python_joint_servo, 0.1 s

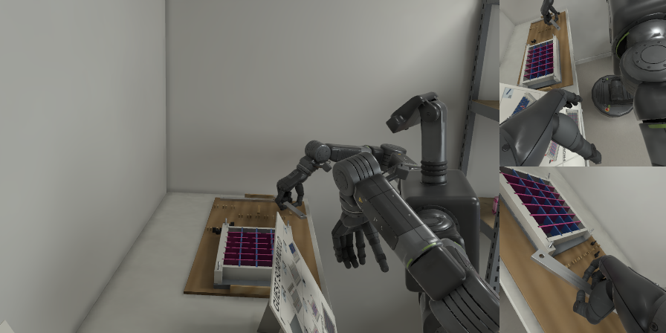R joints 103 79 -87 116 92 -60 2, 458 -302 78, 1 -1 -100, 81 58 0, 7, tips 18 31 106, 19 62 109, 7 44 64, -9 41 57, -21 41 52. L joints 81 97 -31 130 141 -106 -5, 177 322 201, -39 16 -91, -42 84 33, 96, tips 15 12 123, 21 -106 124, 4 -106 125, -13 -107 122, -28 -104 102. Torso joints 211. Base. Camera 196 1338 659, 23 -94 -25, -97 -25 4
right.servo_j([1.796, 1.371, -1.522, 2.021, 1.614, -1.048, 0.034])
right.gripper.move(0.007)
right.move_thumb(0.018, 0.031, 0.106)
right.move_index(0.019, 0.062, 0.109)
right.move_middle(0.007, 0.044, 0.064)
right.move_ring(-0.009, 0.041, 0.057)
right.move_little(-0.021, 0.041, 0.052)
left.servo_j([1.418, 1.690, -0.548, 2.271, 2.469, -1.848, -0.087])
left.gripper.move(0.096)
left.move_thumb(0.015, 0.012, 0.123)
left.move_index(0.021, -0.106, 0.124)
left.move_middle(0.004, -0.106, 0.125)
left.move_ring(-0.013, -0.107, 0.122)
left.move_little(-0.028, -0.104, 0.102)
torso.move(0.211)
base.move(0.000, 0.000, 0.000)

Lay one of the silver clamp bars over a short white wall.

right.servo_j([1.794, 1.281, -1.490, 1.930, 1.748, -1.084, -0.172])
right.gripper.move(0.000)
right.move_thumb(0.018, 0.038, 0.103)
right.move_index(0.020, 0.051, 0.103)
right.move_middle(0.007, 0.045, 0.063)
right.move_ring(-0.010, 0.042, 0.056)
right.move_little(-0.021, 0.041, 0.051)
